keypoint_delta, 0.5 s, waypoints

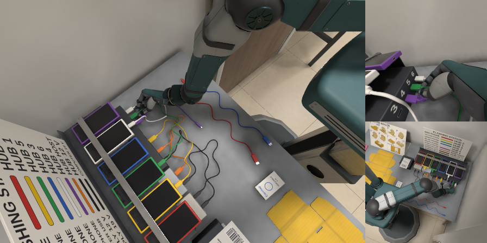R -203 684 265, -64 56 -53, -57 11 81, 0, tips 15 37 124, 16 56 126, 6 44 74. Base. Camera 719, -5 95 31, 100 5 0

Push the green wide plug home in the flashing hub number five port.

R500500502500501501500501501t506498501i500501500m501501501 B500500500
